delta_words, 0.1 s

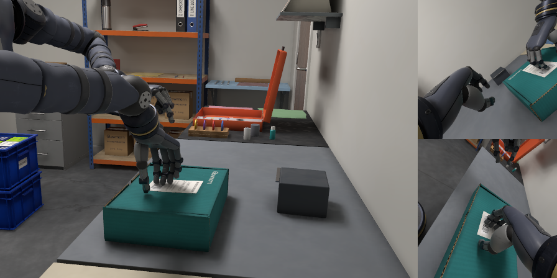R -112 302 817, 2 100 -4, 33 3 95, 42, tips 15 19 124, 21 77 126, 4 74 125, -13 75 122, -27 77 110. L -112 220 1051, 52 82 -25, -74 57 35, 13, tips 15 -29 125, 15 -69 127, 6 -43 74, -10 -40 66, -21 -39 60. Base. Camera 386, 1 24 97, 100 -3 0

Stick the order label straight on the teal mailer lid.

R right 2 down 8 near 3 tipnear 1 tipleft 1 close 1t500500500i502499500m500500500r500501500l500500500 L right 1 down 1 tipaway 0t500500500i500501500m500500500r500499499l500500500 B500500500
